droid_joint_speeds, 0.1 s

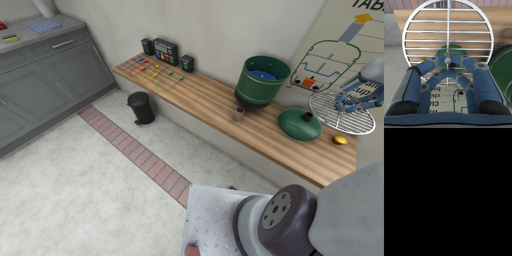R joints 35 11 114 0 55 -96, 619 -257 251, 0 0 -100, 48 88 0, 8, tips 18 -12 146, 18 12 146, -18 5 145, -18 -5 145. Torso joints 479. Camera 248 199 559, 56 7 -82, 13 -99 0

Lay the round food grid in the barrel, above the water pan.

[-0.49, 0.07, -0.27, 0.00, 0.19, 0.49, 1.00, 0.000, 0.000, 0.000, 0.000, 0.000, 0.000, 0.000, 0.000, 0.000, 0.000, 0.000, 0.000, 0.000]
